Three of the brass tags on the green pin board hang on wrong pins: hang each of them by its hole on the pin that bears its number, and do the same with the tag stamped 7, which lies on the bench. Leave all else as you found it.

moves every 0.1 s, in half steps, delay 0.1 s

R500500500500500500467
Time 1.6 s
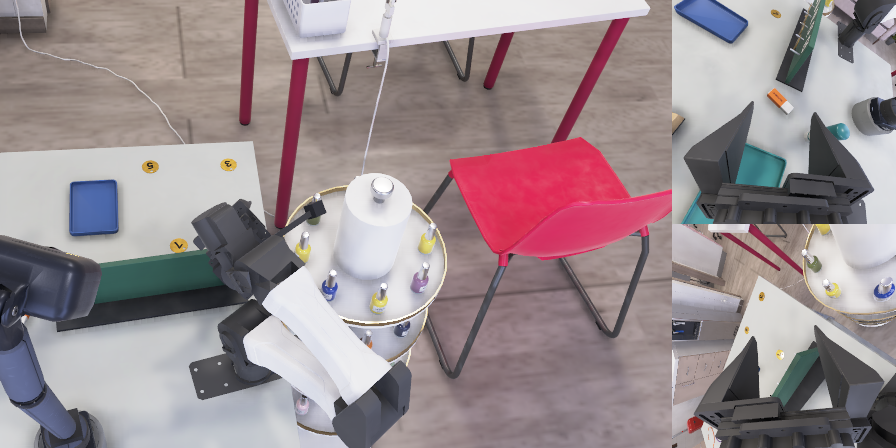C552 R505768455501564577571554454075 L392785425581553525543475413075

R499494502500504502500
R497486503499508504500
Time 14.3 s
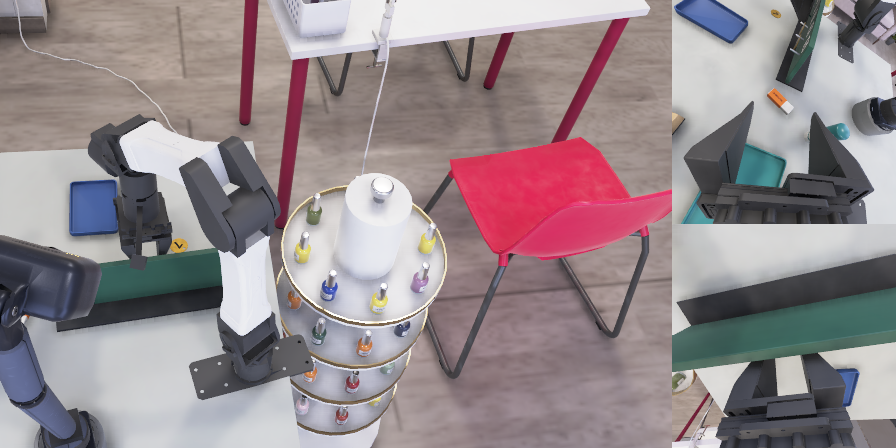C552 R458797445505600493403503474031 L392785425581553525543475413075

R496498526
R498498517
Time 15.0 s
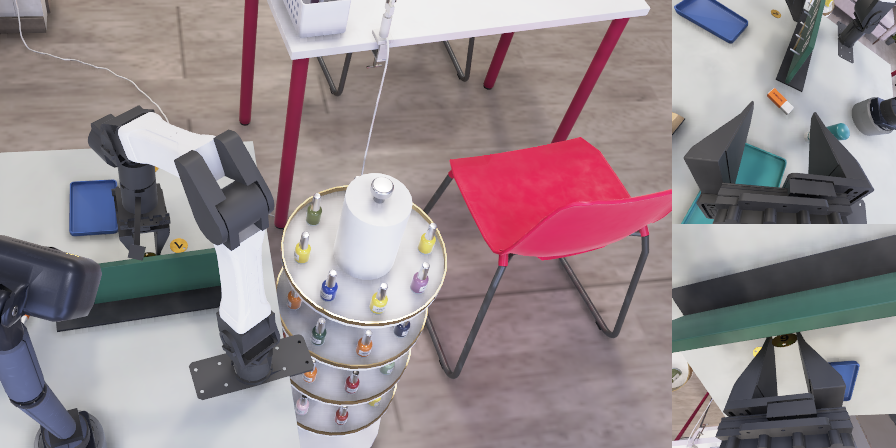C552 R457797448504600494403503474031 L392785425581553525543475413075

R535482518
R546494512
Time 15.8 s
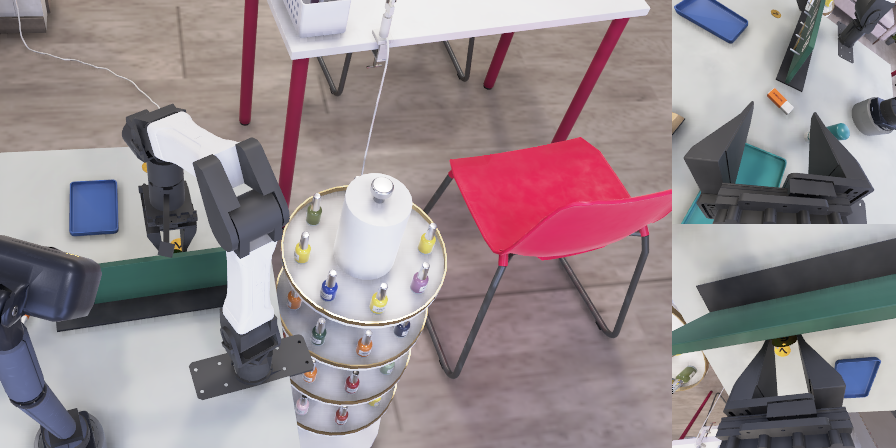C552 R468796450504600495403503475031 L392785425581553525543475413075

hold
R503502497503500503500
R502504489499500506500
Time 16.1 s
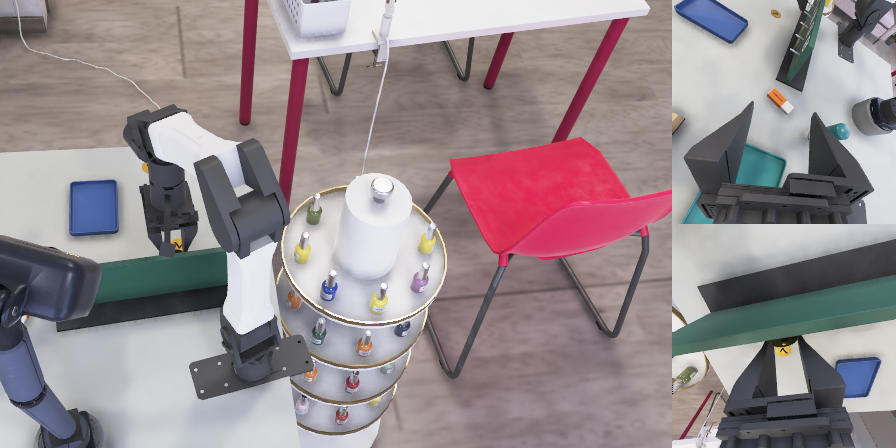C552 R468796450504600495403503475031 L392785425581553525543475413075

R503502487
R502502489499500504500
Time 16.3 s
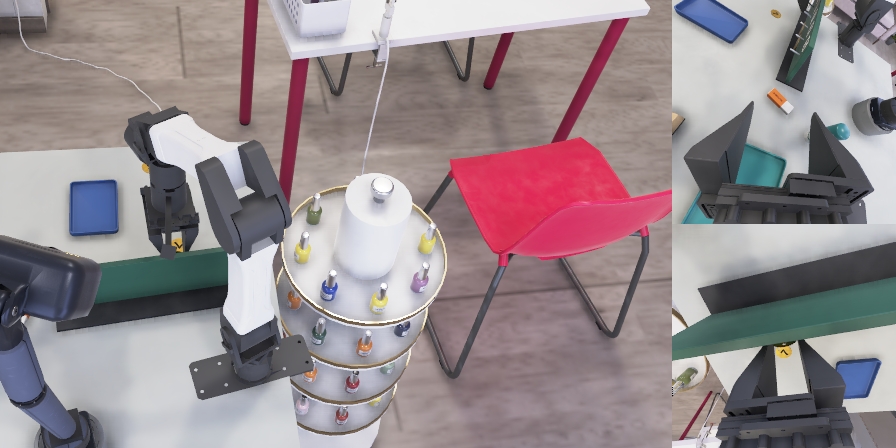C552 R468796449503600494403501475031 L392785425581553525543475413075

R502502493
R502504491499500504500
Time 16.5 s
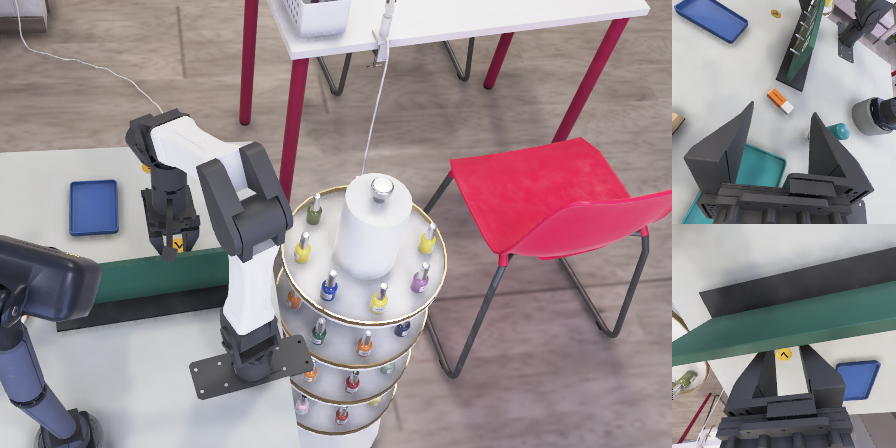C552 R468796448502600494403501474031 L392785425581553525543475413075

R502504489
R502502489499500506500
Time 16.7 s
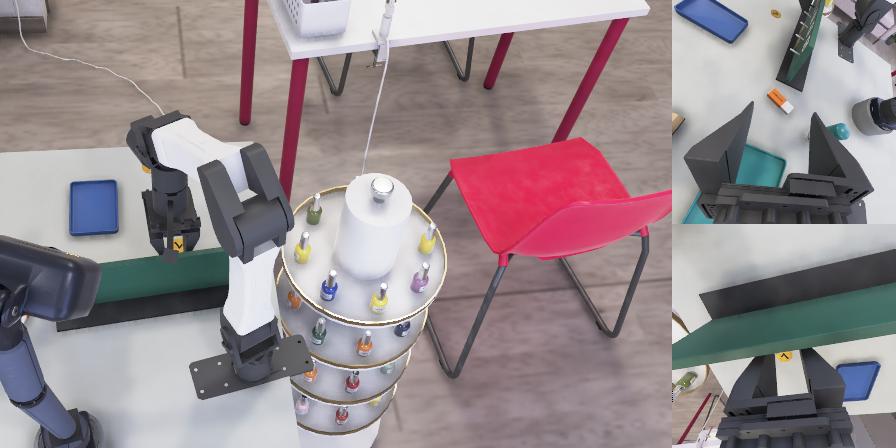C552 R469797447502600493403500474031 L392785425581553525543475413075

R502500491499500506500
R502498491
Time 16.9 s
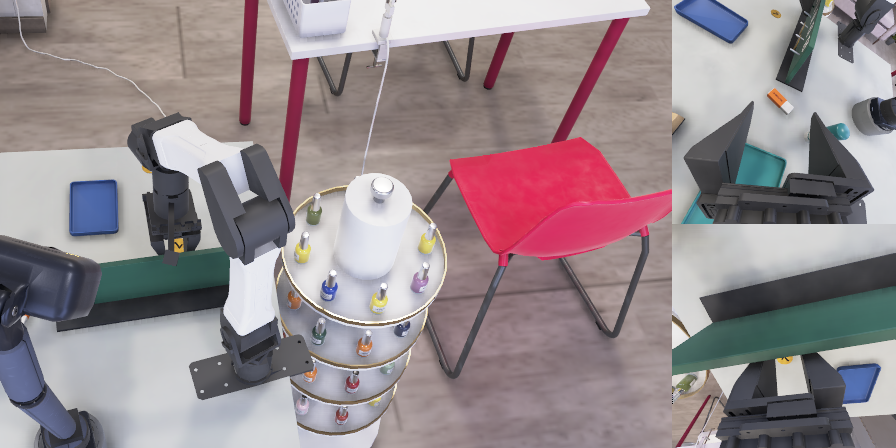C552 R469797446501600493403499475031 L392785425581553525543475413075

R499500494499500504500
hold
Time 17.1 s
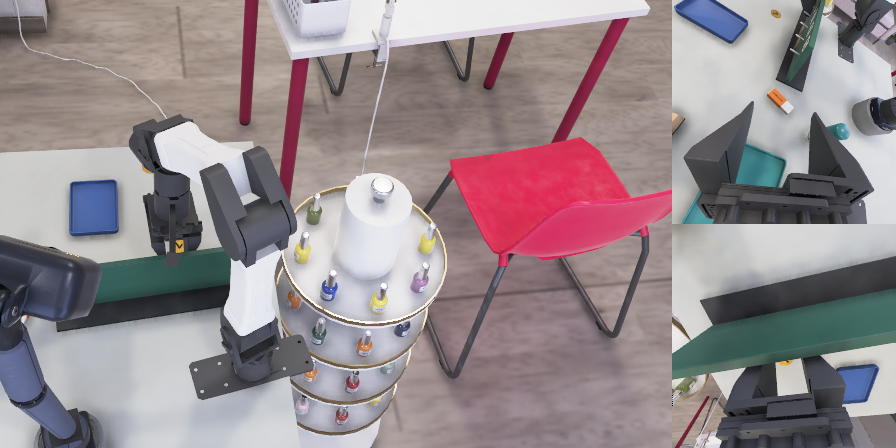C552 R469797446501600492403499474031 L392785425581553525543475413075

hold
hold
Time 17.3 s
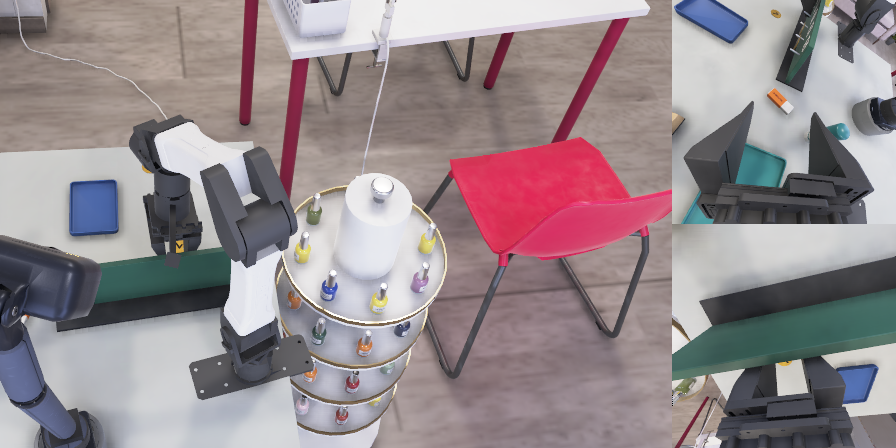C552 R469797446500600492403498475031 L392785425581553525543475413075

R500500498499500502511
hold
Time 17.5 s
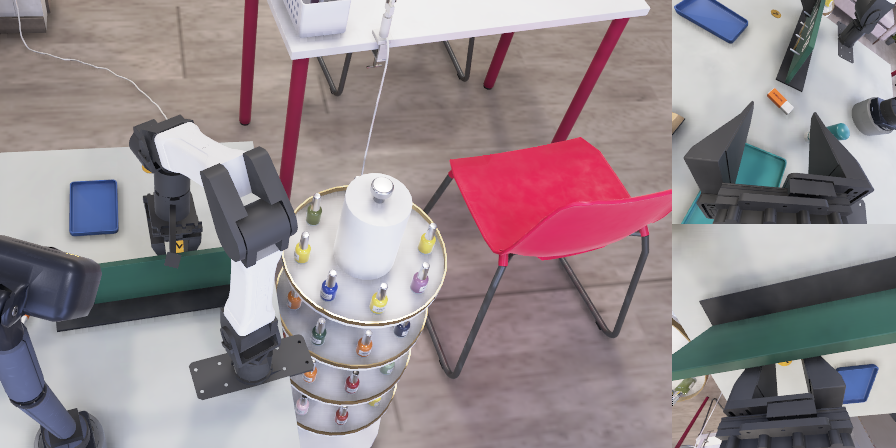C552 R469797446500600492403498474041 L392785425581553525543475413075

R499500496
hold
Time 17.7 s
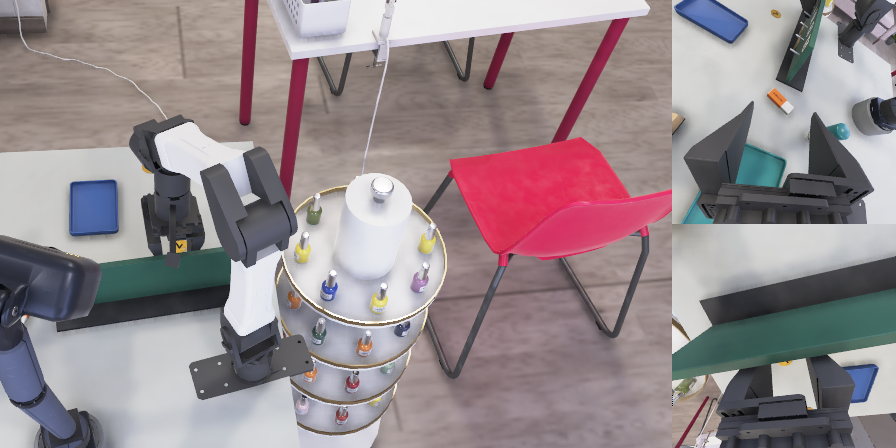C552 R469797445500600492403498474042 L392785425581553525543475413075

hold
hold
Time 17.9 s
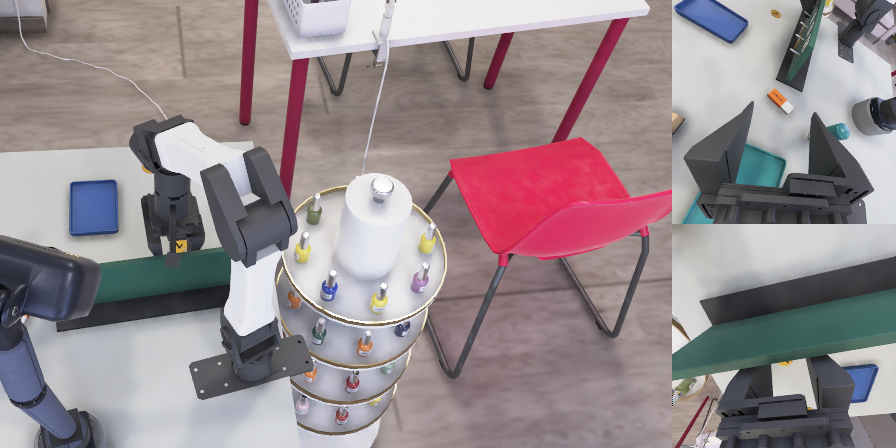C552 R469797446500600492403498475042 L392785425581553525543475413075

R501500504498500500500
R503500514499500496500
R500500525
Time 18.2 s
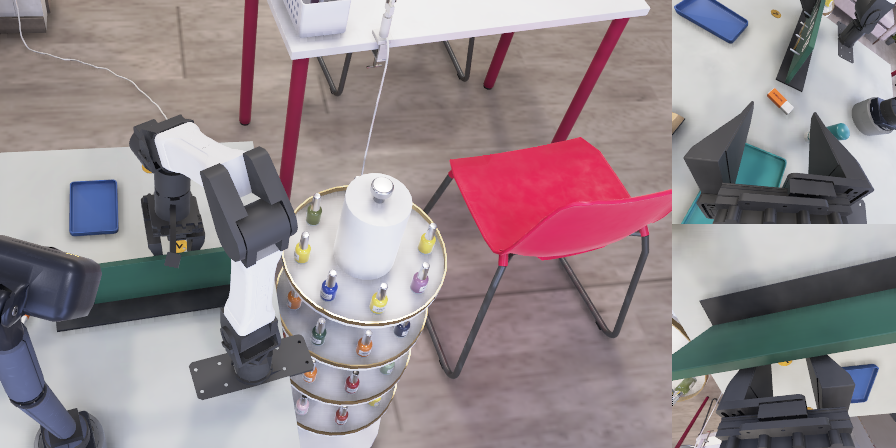C552 R469797446501600492403499474042 L392785425581553525543475413075

R489496531
R470494528500500498500
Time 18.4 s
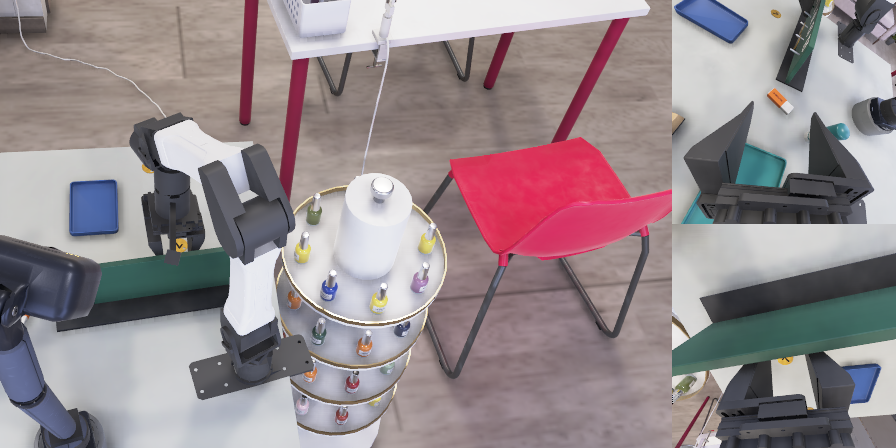C552 R469797447502600492403500474042 L392785425581553525543475413075

R448492517
R427496497501500496500
